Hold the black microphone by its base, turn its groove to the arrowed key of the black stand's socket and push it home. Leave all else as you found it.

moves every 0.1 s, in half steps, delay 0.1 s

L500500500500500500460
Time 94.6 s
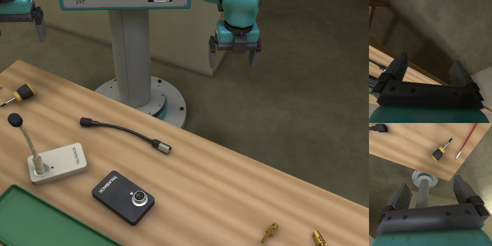C550 R409644435500600500400500491094 L537659438500600500600500508094

L492502492498496500460
L478504480498488498460
L460508466496480496466
L444512450492472494500
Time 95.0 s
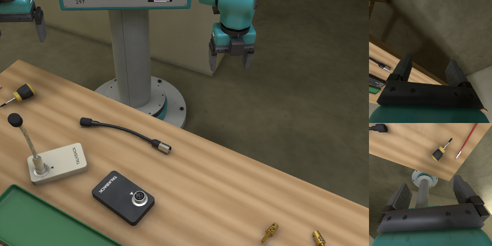C550 R409644435500600500400500491094 L534660435501600499599499515071

L434514440492466492500
L432514438492464492500
L430514438490462492500
L430514438490462492500
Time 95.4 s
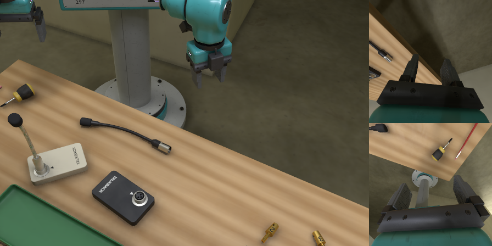C550 R409644435500600500400500491094 L520663422508600494592495539051

L428516438490462492500
L432516438490464492500
L432514438490464492500
L430514438492464492500
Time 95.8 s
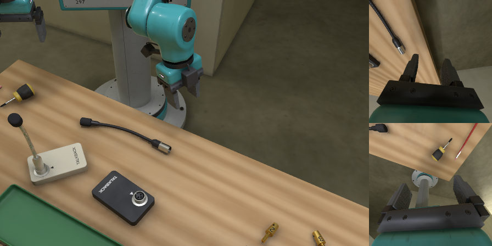C550 R409644435500600500400500491094 L504666409516598490576494564051

L436514444492466492500
L444512450492470494500
L456508462494478496500
L472506476496486496500
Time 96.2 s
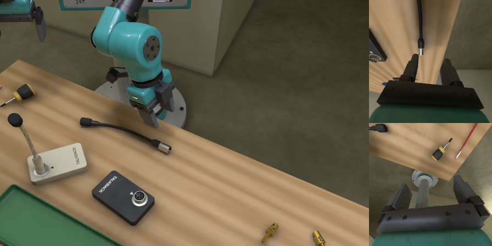C550 R409644435500600500400500491094 L490669396524597490557494582051

L486504488496492498500
L494502496
L498500498500500500500
L500500500
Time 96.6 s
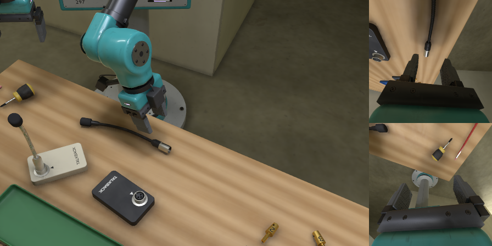C550 R409644435500600500400500491094 L488669395525596490554495584051

hold
hold
hold
L502516496500500498481
L504532492502500496500
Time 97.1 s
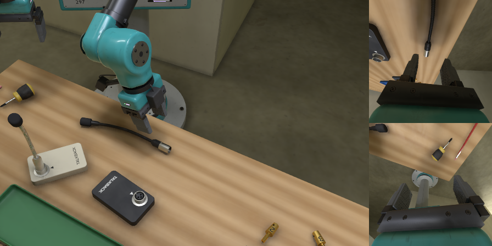C550 R409644435500600500400500491094 L488670394526596490554495584051

L504550490504500494500
L506558490504498494500
L508558492
L510548494502500498500
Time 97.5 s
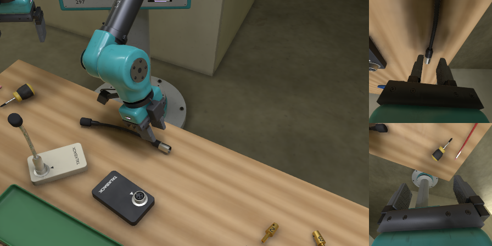C550 R409644435500600500400500491094 L489681392529595493553490584032

L510532496
L506520498
L502506498
hold
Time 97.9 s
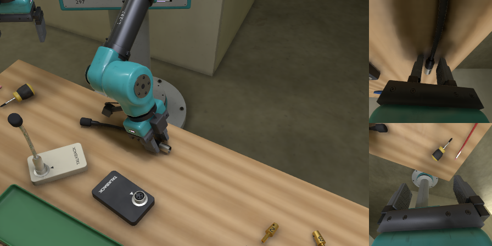C550 R409644435500600500400500491094 L491687392530595493553489584032

L500502500500500500469
hold
hold
hold
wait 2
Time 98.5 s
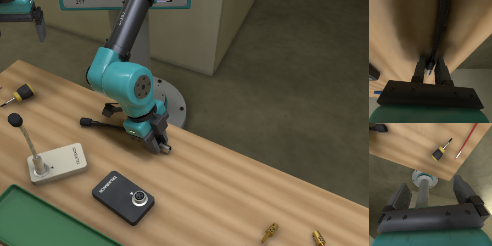C550 R409644435500600500400500491094 L491687392530595493553490584020

hold
hold
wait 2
L498486498496498504500
L496472494492496512500
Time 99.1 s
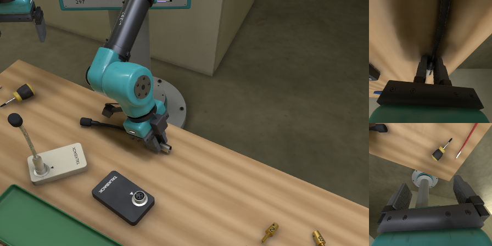C550 R409644435500600500400500491094 L491687392529595493553490584018

L494460488488492522500
L492460484486490528500
L492468482484488530500
L492480482486488532500
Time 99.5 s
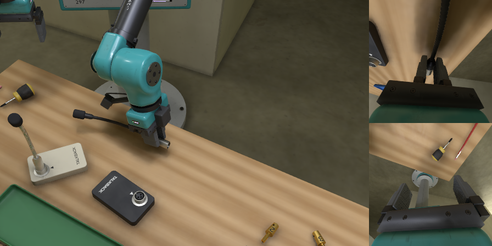C550 R409644435500600500400500491094 L489679389514598485548507588018

L492484482486486532500
L492486482484486532500
L492486482484484532500
L492484482486484532500
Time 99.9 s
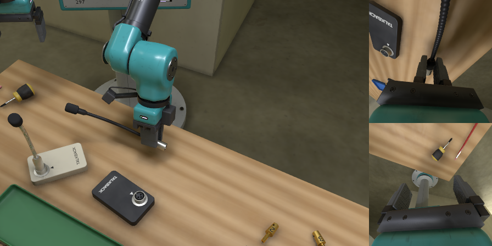C550 R409644435500600500400500491094 L488676385493596474534527590018

L492484482486482530500
L494484480484482528500
L494486480484482528500
L494486480486480530500
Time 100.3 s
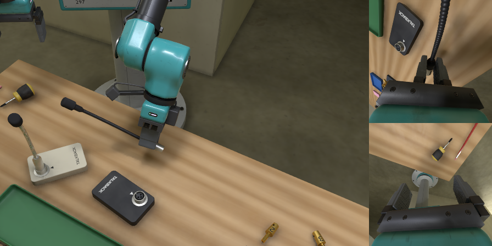C550 R409644435500600500400500491094 L486672381477589461514542589018

L492484480486480528500
L492484480486480528500
L494484480484478528500
L496486480486476526500
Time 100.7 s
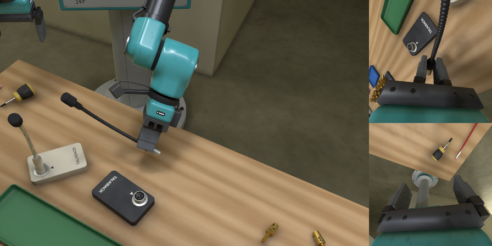C550 R409644435500600500400500491094 L484669376465577446487553584018

L496486480486476526500
L496488480486476524500
L498490480488474524500
L496490480488474524500
